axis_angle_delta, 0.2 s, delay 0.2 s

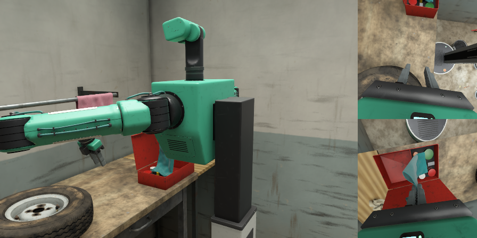R 450 -356 282, 9 14 -99, -2 99 14, 3. L 460 152 252, -3 -42 -91, -100 8 0, 38. Base. Camera -492 971 656, 53 -83 -17, -84 -54 -2

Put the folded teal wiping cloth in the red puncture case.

right position: 0.1 -4.1 -2.6; rotation: 0.99 0.14 -0.09 0.9; gripper: 0.0
left position: 0.0 0.0 0.0
base: 0.0 0.0 0.0
